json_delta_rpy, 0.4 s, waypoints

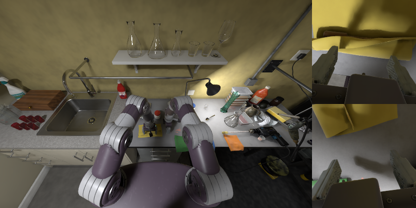R 495 -105 850, -3 0 -100, 100 1 -3, 91. L 442 50 857, -1 0 -100, 0 -100 0, 92. Base. Head 0 48. Camera 23 0 1698, 67 0 -74, 0 -100 0

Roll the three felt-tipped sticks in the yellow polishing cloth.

{"right": {"position": {"x": -0.6, "y": -0.8, "z": -0.1}, "rotation": {"roll": 0.0, "pitch": -0.6, "yaw": 0.0}}, "left": {"position": {"x": 3.2, "y": -1.4, "z": -12.2}, "rotation": {"roll": 0.0, "pitch": -0.8, "yaw": -3.3}}, "base": {"forward": 0.1, "left": -0.1, "turn_left": 0.0}, "head": {"pan": -0.5, "tilt": -0.1}}
